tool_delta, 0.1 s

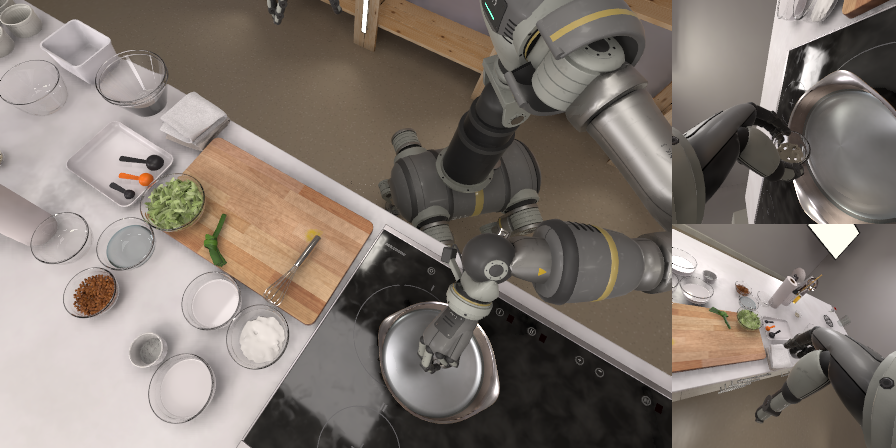R -47 418 555, 0 100 0, -98 0 -20, 81, tips 13 -10 103, 18 89 104, 3 90 105, -11 90 102, -24 88 86. L 181 668 50, 28 87 -39, 81 0 58, 40, tips 13 -11 105, 20 -64 106, 5 -62 105, -9 -36 47, -18 -35 42. Camera 788, 0 92 40, 100 0 0

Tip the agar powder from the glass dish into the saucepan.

L502500500500482500485t502484498i498509498m500507498r500500500l500500500
